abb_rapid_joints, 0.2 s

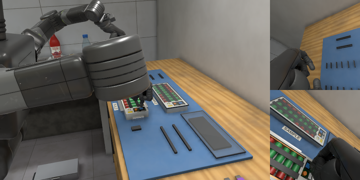R joints 114 24 -101 119 -119 84 -81, 472 -23 55, 0 0 -100, 100 -1 0, 0, tips 21 44 80, 17 48 125, 6 44 74, -10 40 66, -23 39 60. L joints 149 74 -119 123 74 -88 74, 459 366 163, -1 0 -100, -87 -48 0, 11, tips 18 -28 106, 17 -66 108, 6 -43 74, -10 -40 66, -22 -39 60. Torso joints 168. Base. Camera 330 -665 407, 17 90 -41, 98 -21 -5
T_ROB_R: MoveAbsJ [113.7,23.8,-100.8,119.1,-119.3,84.0,-80.6], vmax, fine, tool0;
T_ROB_R: g_MoveTo 0.0;
T_ROB_R: Set_thumb [21.1,44.1,80.2];
T_ROB_R: Set_index [17.2,47.8,124.5];
T_ROB_R: Set_middle [5.9,43.5,74.5];
T_ROB_R: Set_ring [-10.2,40.3,65.8];
T_ROB_R: Set_little [-22.6,38.7,60.0];
T_ROB_L: MoveAbsJ [148.8,73.8,-119.1,122.9,74.1,-88.5,73.9], vmax, fine, tool0;
T_ROB_L: g_MoveTo 11.3;
T_ROB_L: Set_thumb [17.8,-28.1,106.2];
T_ROB_L: Set_index [17.3,-65.6,108.4];
T_ROB_L: Set_middle [6.0,-43.0,73.8];
T_ROB_L: Set_ring [-10.3,-40.0,66.0];
T_ROB_L: Set_little [-21.5,-38.8,59.8];
Set_torso [167.9];
Set_base [0.0,0.0,0.0];

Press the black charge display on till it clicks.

T_ROB_R: MoveAbsJ [113.4,23.7,-101.0,119.3,-119.8,83.9,-80.4], vmax, fine, tool0;
T_ROB_R: Set_thumb [21.1,44.2,80.0];
T_ROB_R: Set_index [17.1,48.5,125.0];
T_ROB_R: Set_middle [6.5,44.0,74.6];
T_ROB_R: Set_ring [-10.2,40.3,65.7];
T_ROB_R: Set_little [-22.5,38.7,59.9];
T_ROB_L: g_MoveTo 11.4;
T_ROB_L: Set_thumb [17.7,-28.0,106.3];
T_ROB_L: Set_index [17.1,-65.4,108.2];
T_ROB_L: Set_middle [5.8,-43.3,73.7];
T_ROB_L: Set_ring [-10.4,-40.1,65.8];
T_ROB_L: Set_little [-21.2,-38.7,59.9];
